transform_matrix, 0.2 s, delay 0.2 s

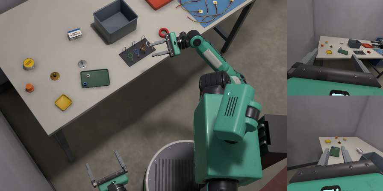R 335 -467 241, 95 29 -15, 32 -88 34, 40. L 524 96 307, 47 -87 -14, -88 -48 -1, 110. Camera 450 396 1596, -5 -42 -91, -100 -4 8
right matrix: 0.031 0.322 0.946 0.335 0.368 -0.884 0.289 -0.467 0.929 0.339 -0.146 0.241; gripper: 0.040
left matrix: 0.058 -0.880 0.472 0.524 -0.127 -0.476 -0.870 0.096 0.990 -0.010 -0.139 0.307; gripper: 0.110

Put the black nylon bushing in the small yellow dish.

right matrix: 0.208 0.308 0.929 0.430 0.342 -0.912 0.226 -0.456 0.916 0.271 -0.295 0.212
left matrix: 0.057 -0.880 0.472 0.524 -0.126 -0.475 -0.871 0.096 0.990 -0.010 -0.138 0.307
